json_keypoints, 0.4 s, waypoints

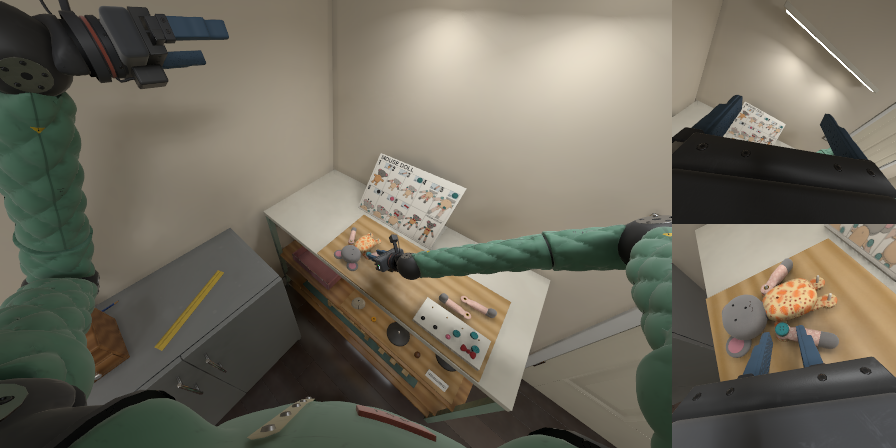R 705 -112 862, 64 46 -62, 58 -82 0, 34. L 579 248 1558, 76 -64 -7, -58 -73 37, 110. Base. Camera 144 8 1618, 69 5 -72, 7 -100 0
{"right": {"points": [628.4, -166.7, 936.3, 689.5, -89.7, 862.3, 721.0, -134.1, 862.2]}, "left": {"points": [487.8, 325.1, 1566.0, 542.1, 200.9, 1581.8, 616.9, 295.5, 1533.2]}, "base": [0.0, 0.0, 0.000]}

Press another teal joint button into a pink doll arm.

{"right": {"points": [494.4, -244.0, 943.9, 579.1, -193.6, 870.2, 592.8, -246.3, 870.1]}, "left": {"points": [487.1, 323.3, 1566.6, 541.4, 199.1, 1582.3, 616.2, 293.7, 1533.9]}, "base": [0.0, 0.0, 0.001]}
